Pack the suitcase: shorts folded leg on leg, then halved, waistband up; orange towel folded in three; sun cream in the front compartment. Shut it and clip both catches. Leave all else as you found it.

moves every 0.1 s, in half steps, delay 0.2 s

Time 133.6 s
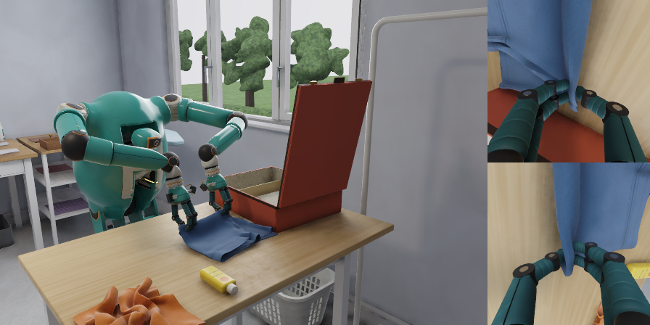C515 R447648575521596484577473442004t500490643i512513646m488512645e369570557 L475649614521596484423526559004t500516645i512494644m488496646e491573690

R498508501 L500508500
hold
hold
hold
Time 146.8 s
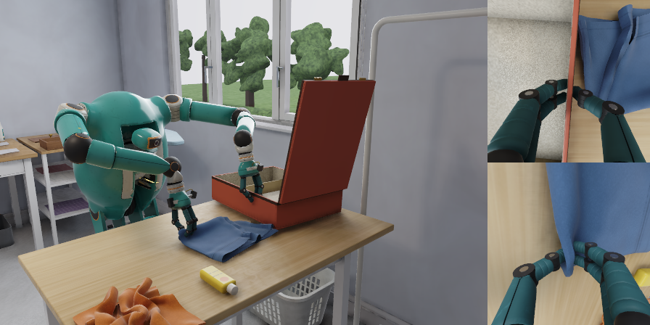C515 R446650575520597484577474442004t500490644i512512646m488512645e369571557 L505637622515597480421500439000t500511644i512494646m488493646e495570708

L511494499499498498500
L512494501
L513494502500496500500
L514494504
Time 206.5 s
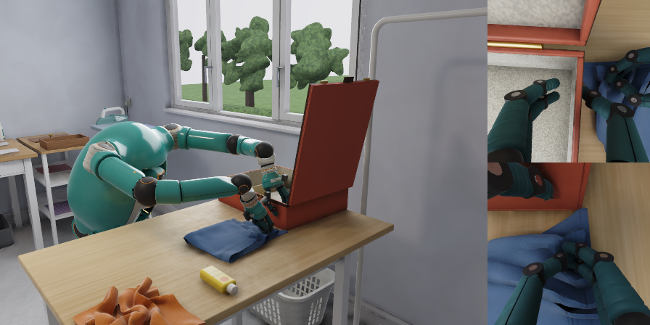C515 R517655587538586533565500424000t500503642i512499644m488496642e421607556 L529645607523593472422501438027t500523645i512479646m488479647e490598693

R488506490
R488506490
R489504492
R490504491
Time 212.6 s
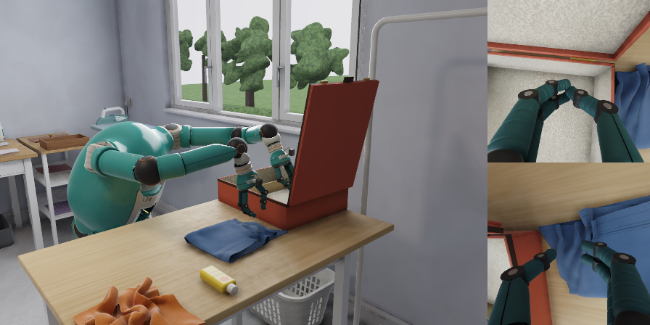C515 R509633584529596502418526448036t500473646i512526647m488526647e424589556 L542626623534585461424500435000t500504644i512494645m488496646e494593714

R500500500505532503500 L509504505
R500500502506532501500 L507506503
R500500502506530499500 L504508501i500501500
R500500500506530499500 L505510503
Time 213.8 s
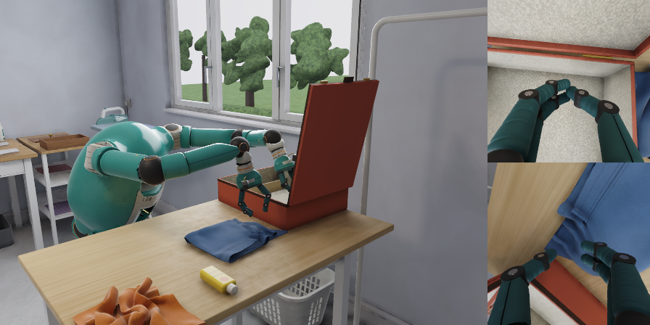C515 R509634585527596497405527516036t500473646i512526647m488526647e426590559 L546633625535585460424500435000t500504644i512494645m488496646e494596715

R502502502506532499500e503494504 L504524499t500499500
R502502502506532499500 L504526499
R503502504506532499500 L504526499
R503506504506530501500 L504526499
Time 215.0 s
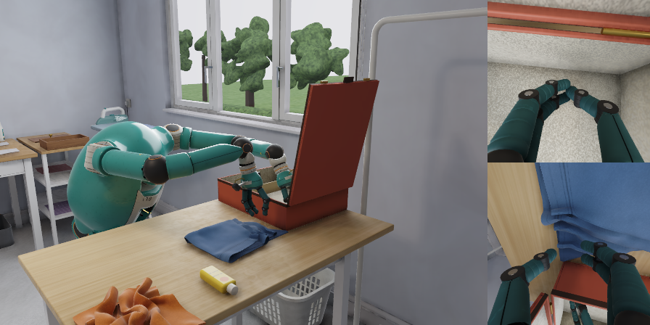C515 R511636586524597493434521572036t500473646i512526647m488526647e429590562 L548648625535585460424500435000t500504644i512494646m488496646e493603714

R500500500500500500500
hold
R497500496 L499500494
R490500487500502500500 L493500485500502498500 B501502503
R482500479500504500500 L486500474 B503505507
R475500472500504500500 L480500467500504500500 B504508510
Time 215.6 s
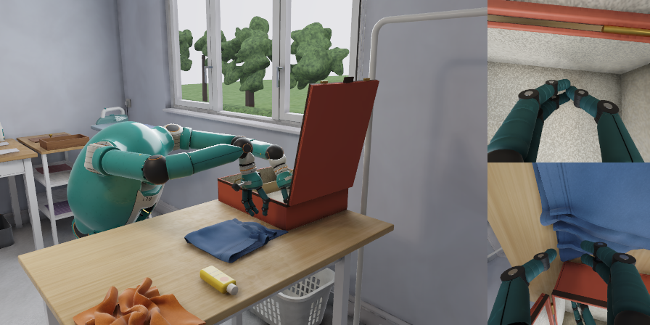C515 R510636585524597494435521573036t500473646i512526647m488526647e428590561 L548648624535585460424501435000t500504644i512494646m488496646e493603714

R468500463500506502500 L475502457500506500500 B505509513
R461500455500506502500 L468500448500506500500 B506511515
R457500451500506500500 L466500442500506500500 B507512516
R456500451500508500500 L464500440500508500500 B507513517
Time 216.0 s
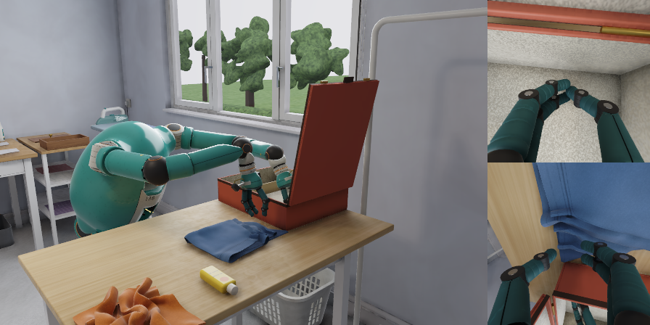C515 R510636585524597493435521573036t500473646i512526647m488526647e430590559 L548648624535585460424501435000t500504644i512494646m488496646e495603715

R454500451500508500500 L465500439500508500500 B507513518
R455500450500506500500 L464500441500506500500 B507512517
R458500453500506502500 L467500447500506500500 B506511516
R465500458500506502500 L473498452500506500500 B505510514
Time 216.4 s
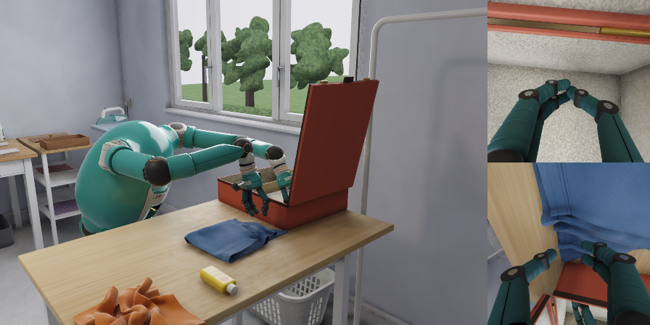C515 R510636586524597493435521573036t500473646i512526647m488526647e431590556 L548648624535585460424501435000t500504644i512494646m488496646e496603715

R470500468500504500500 L476500461498504500500 B504508511
R479500477500502500500 L483500471500504500500 B503506508
R485500485500502500500 L489500480 B502504505
R494500492 L496498492
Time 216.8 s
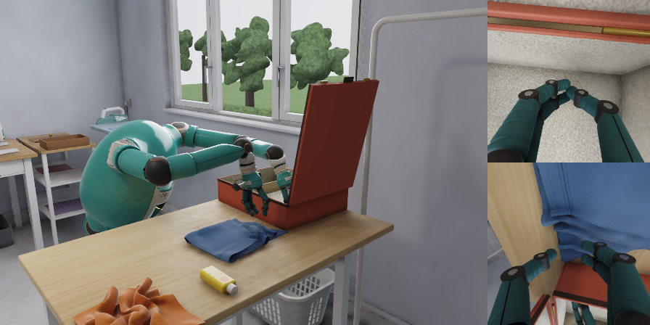C515 R511636586524597493435521573036t500473646i512526647m488526647e431590556 L548648625535585460424500435000t500504644i512494646m488496646e497603716

hold
hold
hold
hold
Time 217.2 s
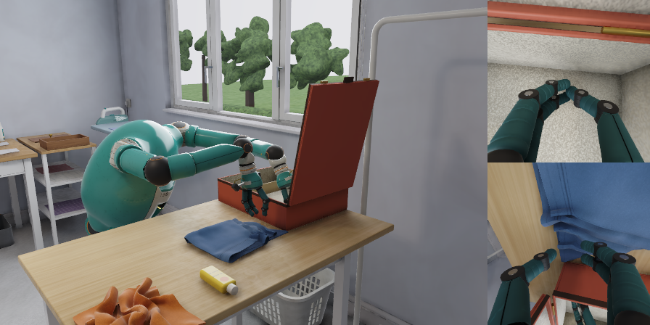C515 R510636585524597493435521573036t500473646i512526647m488526647e431590556 L548648624535585460424501435000t500504644i512494646m488496646e497603716

R512500504502500502500 L500500500
R524502507504500506500
R534506511506502510500
R542512515508502512500
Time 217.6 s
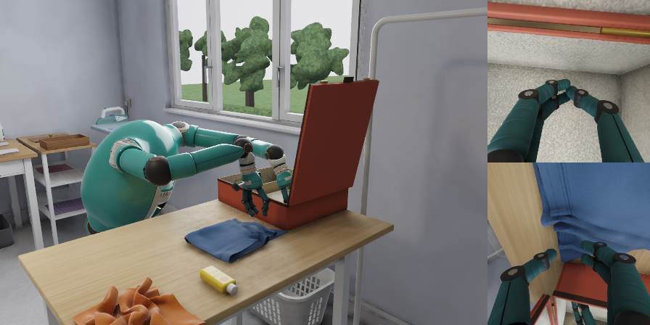C515 R513636586522597495434519573036t500473646i512526647m488526647e434590558 L548648624535585460424501435000t500504644i512494646m488496646e497603716

R542516515508502512500
R538518513508502512500
R532520509510502512500
R528522505508502512500
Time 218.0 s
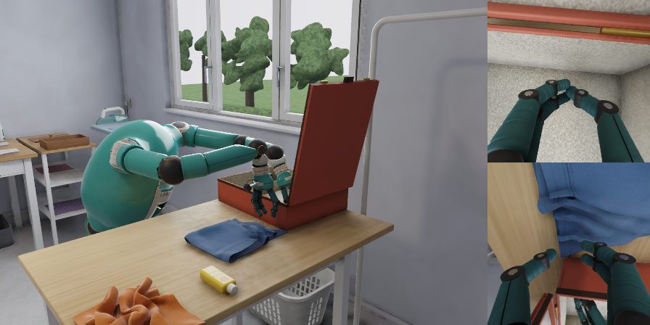C515 R522639589512599501434507575036t500473646i512526647m488526647e444592567 L548648624535585460424501435000t500504644i512494646m488496646e497603716

R524526503506502508500
R518528503504500504500
R512530502502500502500
R510532502
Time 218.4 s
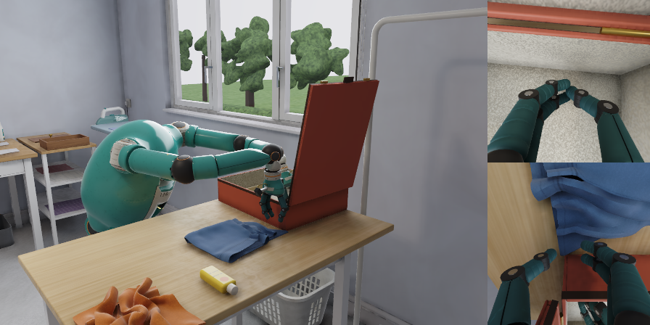C515 R527645591506600507434499576036t500473646i512526647m488526647e450594574 L548648624535585460424501435000t500504644i512494646m488496646e497603716

R506526502
R502518500
hold
hold
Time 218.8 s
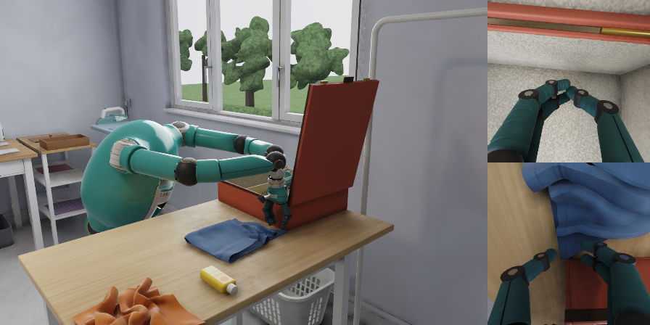C515 R528650591505600507435498576036t500473646i512526647m488526647e451597576 L548648624535585460424501435000t500504644i512494646m488496646e497603716

R500500500
hold
R500502500
R500504500 L500504500
R500508500 L500508500
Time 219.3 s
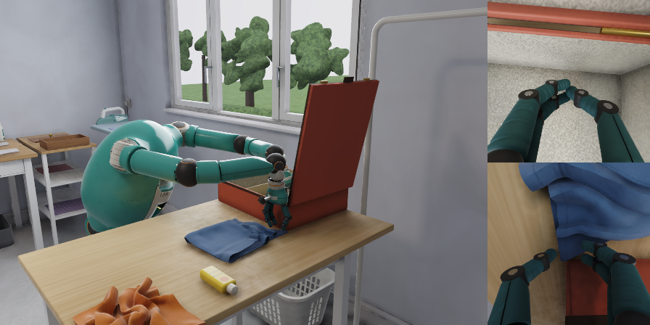C515 R528651591505600507435498576036t500473646i512526647m488526647e451597576 L548648624535585460424501435000t500504644i512494646m488496646e497603716

R502512500 L500512500
R502514500 L500514500
R500514500 L500514500
R500512500 L500514500
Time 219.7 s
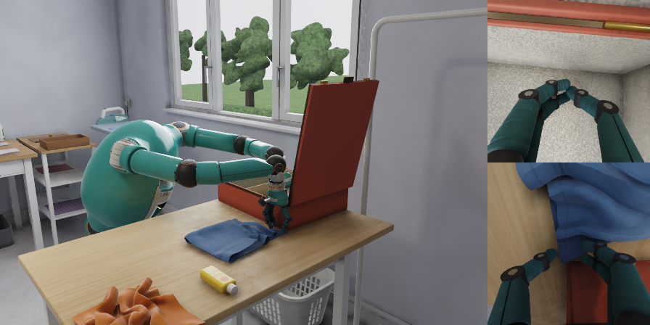C515 R528653591505600507435498576036t500473646i512526647m488526647e452598576 L548650624535585460424501435000t500504644i512494646m488496646e497604716

R502508500 L500510500
R502506500 L500506500
hold
L500502500
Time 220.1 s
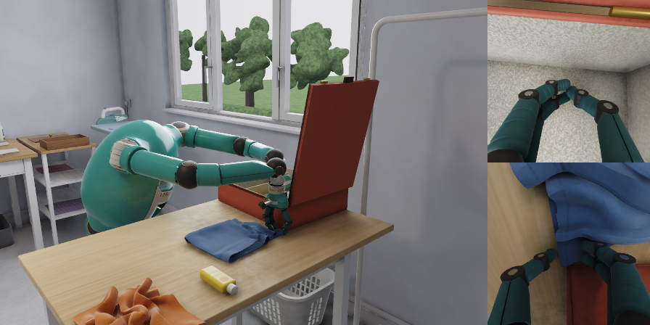C515 R528655591505600507435498576036t500473646i512526647m488526647e452599576 L548652624535585460424501435000t500504644i512494646m488496646e497605716

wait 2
R500500500
Lt500500499
R500502500
R500504500
R500506500
R500506500 Lt500499500
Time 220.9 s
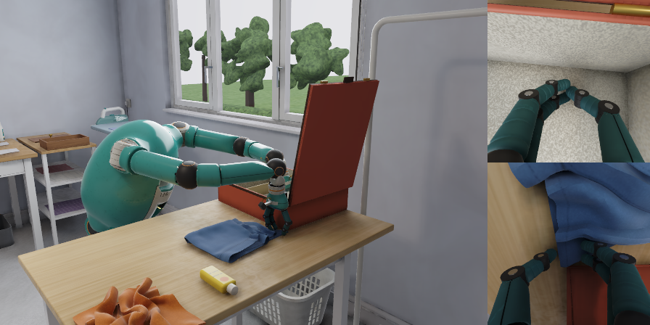C515 R528655591505600507435498576036t500473646i512526647m488526647e452599577 L548653624535585460424501435000t500505644i512494646m488497646e497605716

R500508500
hold
R500506500
hold
Ri500501500
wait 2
R502506500500500500500
R502508500502500502500
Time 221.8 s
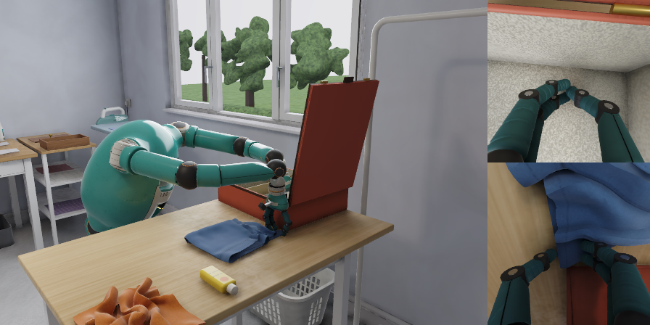C515 R528656591505600507435498576036t500473646i512526646m488526647e452600577 L548653624535585460424501435000t500505644i512494646m488497646e497605716

hold
R500508500504500502500
Rt500499500i500500501
R500508500
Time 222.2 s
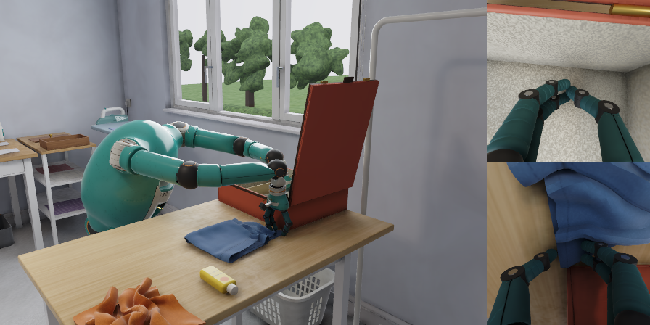C515 R529656591504600509435496576036t500473645i512526646m488526647e452600578 L548653624535585460424501435000t500505644i512494646m488497646e496605716

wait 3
Rt500499501
hold
hold
Rt500504500i500495500m500494499
R500506500t500505500m500494500
Ri500494500
Rt500505500i500494500m500495500
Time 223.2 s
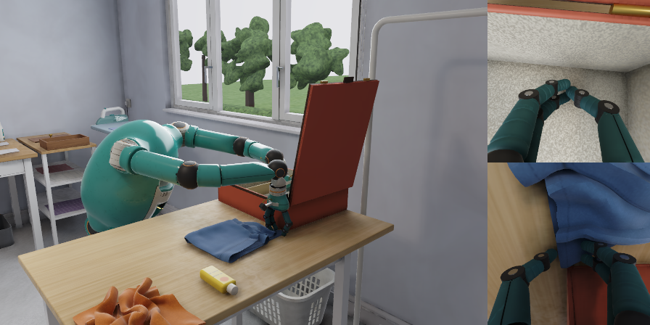C515 R529656591504600509435496576033t500474645i512525647m488524647e452600578 L548653624535585460424501435000t500505644i512494646m488497646e496605716

Rt500505500m500495500
R500506500500500502500t500505500i500494500m500494500
Rt500505500i500494500m500495500
Rt500505500i500494500m500494500
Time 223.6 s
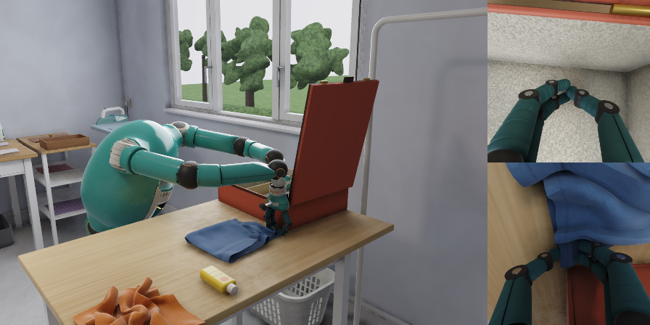C515 R529656591503600509435495575021t500480646i512521647m488517647e453600578 L548653624535585460424501435000t500505644i512494646m488497646e496605716

Rt500505500i500493500m500494500
Rt500506500i500493500m500494500
Rt500506499i500493499m500494499
Rt500506499i500493499m500493499
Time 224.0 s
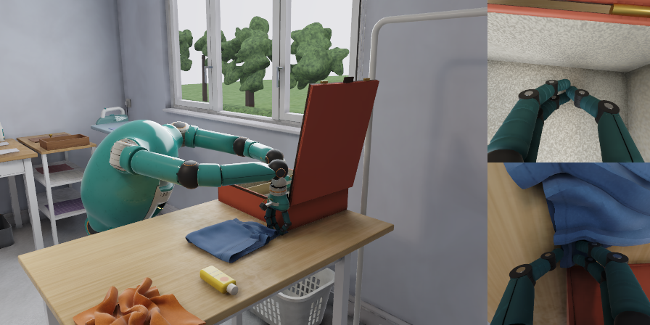C515 R529656591503600509435495575013t500484646i512517647m488512647e453600578 L548652624535585460424501435000t500505644i512494646m488497646e496605716

Rt500506499i500493499m500494499
Rt500505500i500494499m500494499
Rt500500499i500499499m500493499
Rt500511495i500490496m500490496
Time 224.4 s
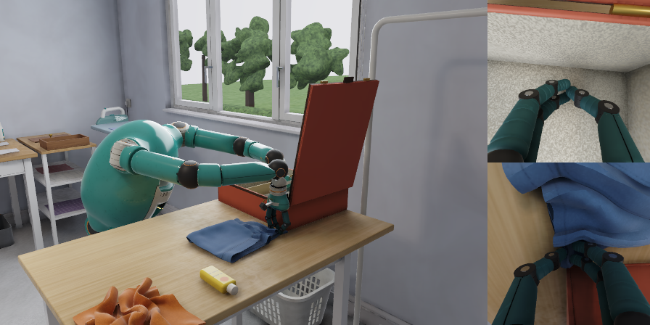C515 R529656591503599509435495575004t500489646i512512647m488509648e453600578 L548652624535585460424501435000t500505644i512494646m488497646e496605716

Rt500521489i500482492m500482491
R500506498t500529483i500476489m500477487
R500504498500500500500t500527484
R500506498
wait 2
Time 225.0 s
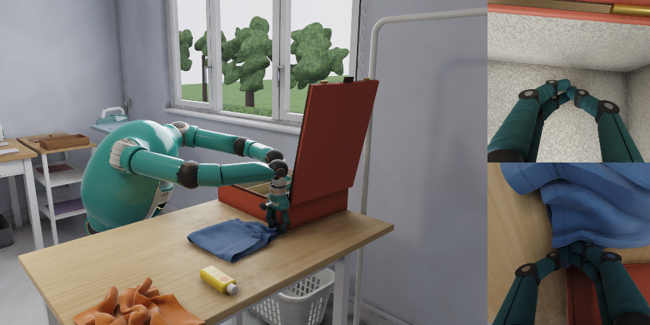C515 R529656591503599510434495575000t500491645i512509646m488507647e453600578 L548653624535585460424501435000t500505644i512494646m488497646e496605716

hold
R500508498
hold
hold
R500506498
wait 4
R500508498
hold
hold
hold
R500506498
hold
hold
L500504500
L500510500
L502514500
L502514500
L500514500
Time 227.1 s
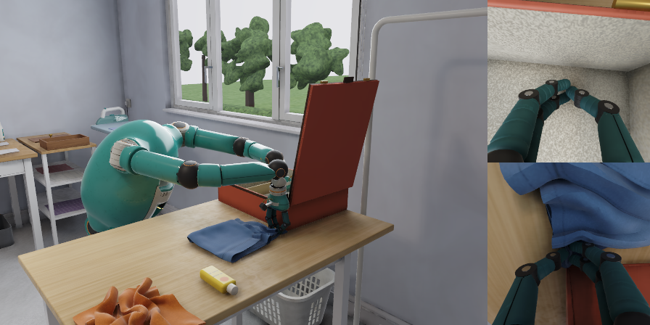C515 R529656591503599510434495575000t500491645i512509646m488507647e453600578 L548654624535585460424501435000t500505644i512494646m488497646e496606716

L500520500
L498524498
L498528498
L498532498
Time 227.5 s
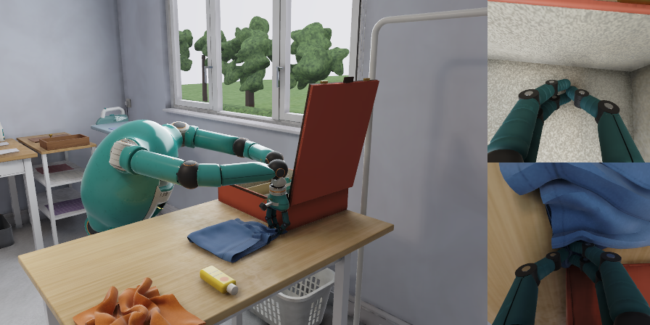C515 R528656591504599510434495575000t500491645i512509646m488507647e453600578 L549655624536584459424501435000t500505644i512494646m488498645e496606716

L496534498
L496534498m500498502
L496536498
hold
L496536498t500500499
Lt500500499
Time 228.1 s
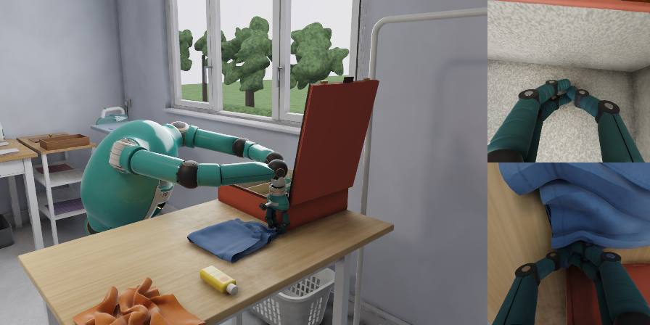C515 R528656591504599509434495575000t500491645i512509646m488507647e453600578 L549655624536584459424501435000t500505643i512495645m488498643e496607716

L494538498t500501500
Lt500500501
Lm500497503
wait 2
R502506496
R502504494
R500502492 Lt500500499
R500502490
R500502490
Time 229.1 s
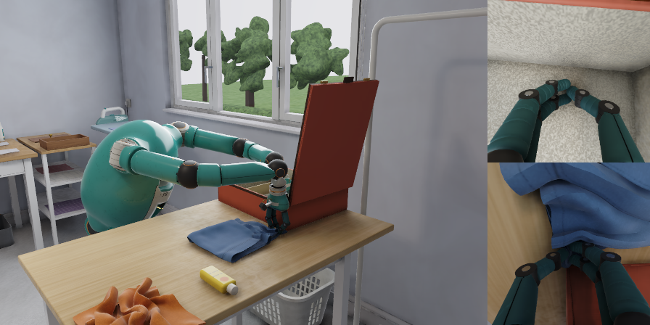C515 R528656591504599510434495575000t500491645i512509646m488507647e453600578 L549655624536584459424501435000t500505644i512495645m488498642e496607716

R498502488
R498504488
R498504486
R496504484
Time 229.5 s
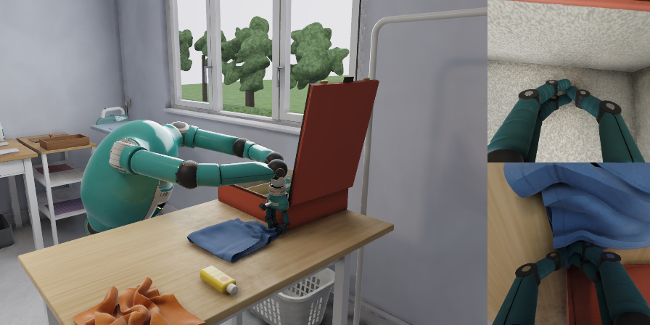C515 R528656590504599510434495575000t500492645i512508646m488507647e452600577 L549655624536584459424501435000t500506643i512495645m488498642e496607716

R496504484
R496504484
R493504482 Lt500501500m500496504
R493504480
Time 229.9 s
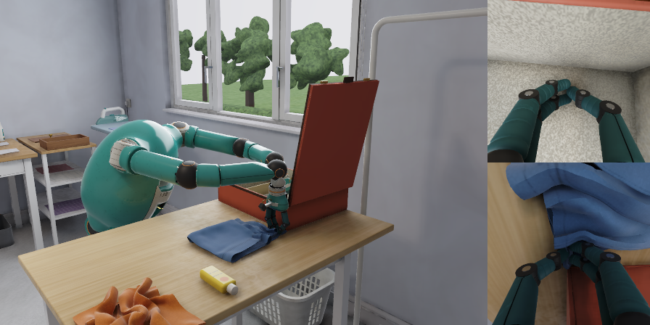C515 R528655590504599510434495575000t500492645i512508646m488507647e452600577 L549655624536584459424501435000t500506643i512495645m488498642e496607716

R491504478
R491504478
R489504476
R487504474
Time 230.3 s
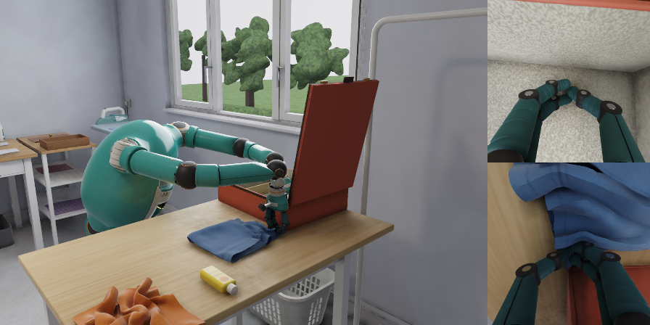C515 R528655589504599511434495575000t500492645i512508646m488507647e451600576 L549655624536584459424501435000t500507643i512495645m488499642e496607716

R487504474
R487504474
R485504472
R485504470
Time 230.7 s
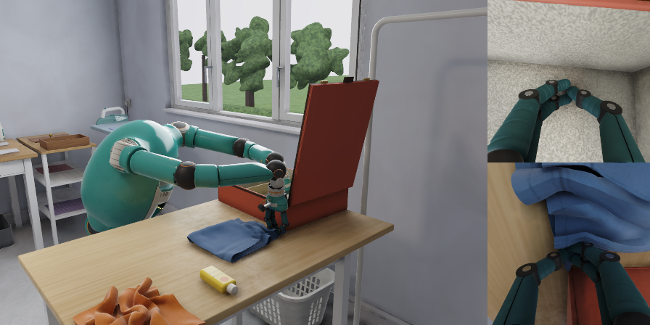C515 R527655588505599511433495575000t500492645i512508646m488507647e450600575 L549655624536584459424501435000t500507643i512495645m488499642e496607716

R485504472
R487506478t500519488
R487506476
R487506474
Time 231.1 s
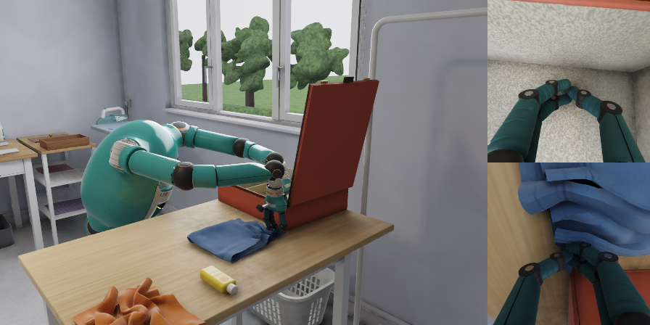C515 R526655586505599511434495575000t500498642i512504645m488501645e449600573 L549655624536584459424501435000t500507643i512495645m488499642e496607716

R485506472
R483506471t500520487
R481508469m500482490
R483506471 L494536500
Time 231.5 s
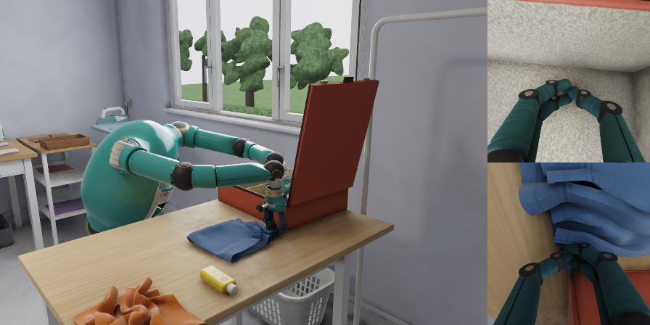C515 R525655586505599511433495575000t500498642i512502644m488501645e448600572 L549655624536584459424501435000t500507643i512495645m488500641e496607716

R483506471 Lm500494505
Ri500485492
hold
R485508472 L494538500
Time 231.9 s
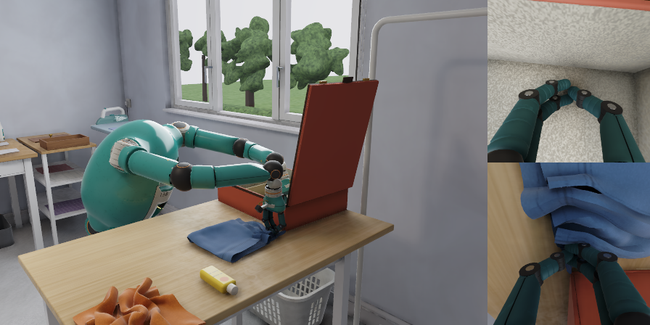C515 R525655586505599511433495574000t500498642i512502644m488501645e448600571 L549655624536584459424500435000t500507643i512495645m488501641e496607716

R485508470i500485492 Lm500493505
R485508468
R487508466
R487508466
R485508466 Lm500492506
R491504474 Lt500500501
R502502492 Lt500501500
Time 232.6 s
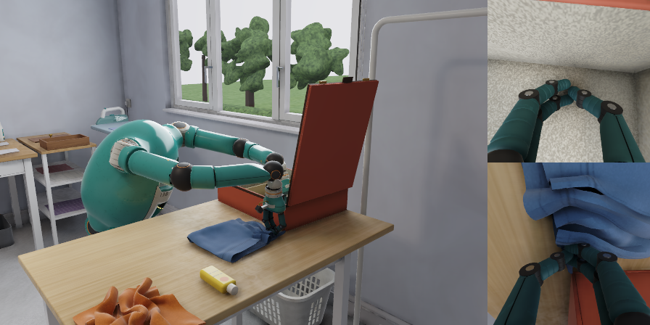C515 R523656582504599510434495575000t500501641i512500643m488500644e447600570 L549655624536584459424501435000t500507643i512495645m488500641e496607715

R506504496t500517489 L496538500t500501500
R504504496
Lt500499500
Lt500499500
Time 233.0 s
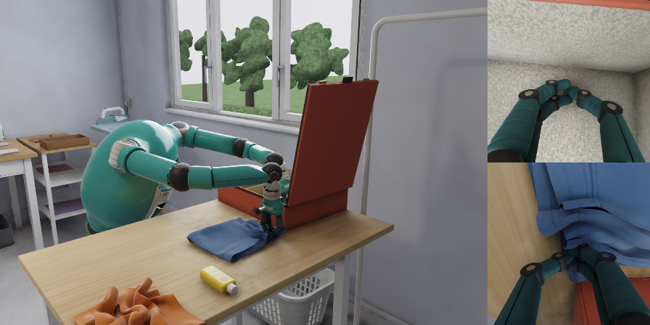C515 R523656580503599509435495575000t500501641i512500643m488500644e447600571 L549655624536584459424501435000t500508643i512495645m488500641e496607715

hold
R502498500t500511493i500493496m500490494
R504492500t500490501i500511501m500510500
R506486500t500476504i500525503m500523502
R506484502t500470504i500531503m500528502
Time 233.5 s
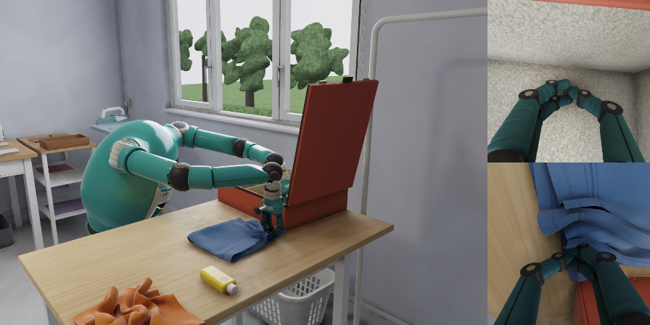C515 R523654580503600509435495575000t500498641i512504643m488504644e447599571 L549655624536584459424501435000t500508644i512495645m488500641e496607716

R508488504t500473504m500525502
R512494508500500498500
R514500510t500493500m500507500 L496538502
R516500511500500498500
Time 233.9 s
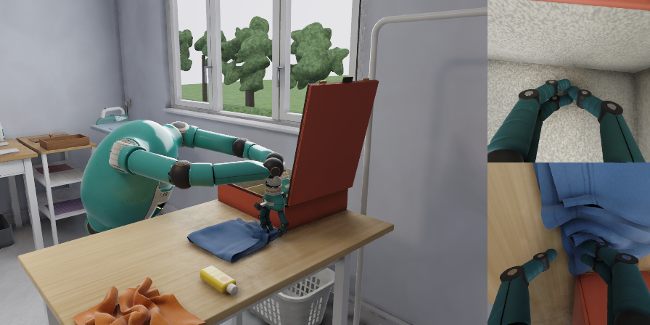C515 R525651581504599509434496575046t500468646i512532646m488531647e448598572 L549655624536584459424501435000t500508644i512495645m488500641e496607716

R520502513
R520502513500500498500
R516502511
R512502508
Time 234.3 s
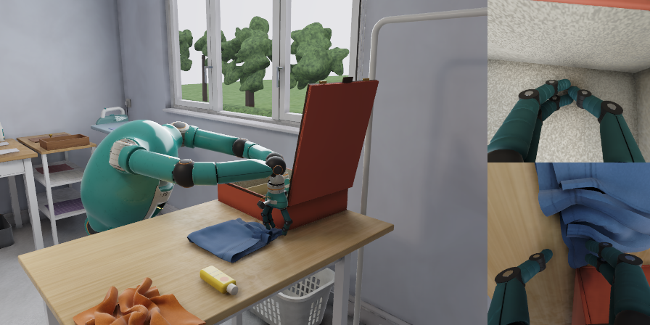C515 R528651584506599509434497575049t500466645i512533646m488533647e451597575 L549655624536584459424501435000t500508644i512495645m488500641e496607716

R510504504
R506504500
hold
hold
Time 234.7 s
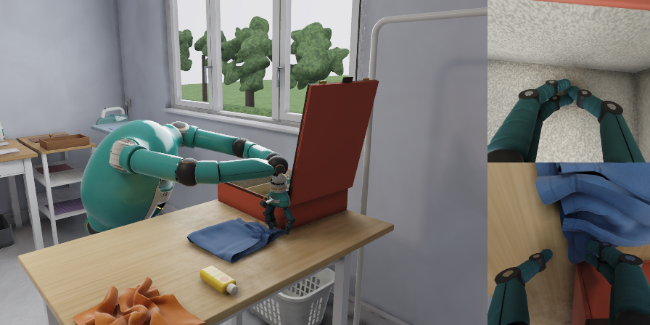C515 R529651585506599509434497575049t500466645i512533646m488533647e452597577 L549655624536584459424501435000t500508644i512495645m488500641e496607716

hold
hold
R504504498
R504506498
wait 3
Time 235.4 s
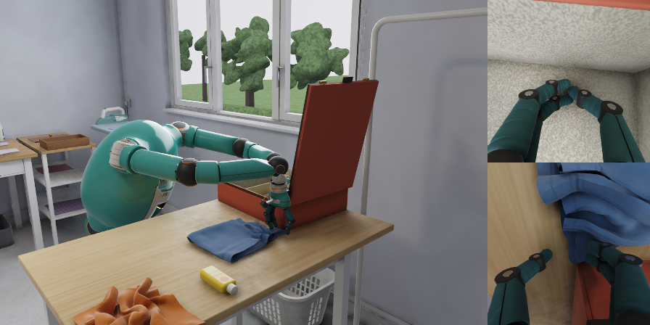C515 R530651585506599509434497575049t500466645i512533646m488533647e452597577 L549655624536584459424501435000t500508644i512495645m488500641e496607716

R500504502 Lt500500499
R496506506 Lt500501500
R496508508498500500500 Lt500501500
R498512508 Lt500499500
R500514506 Lt500499500
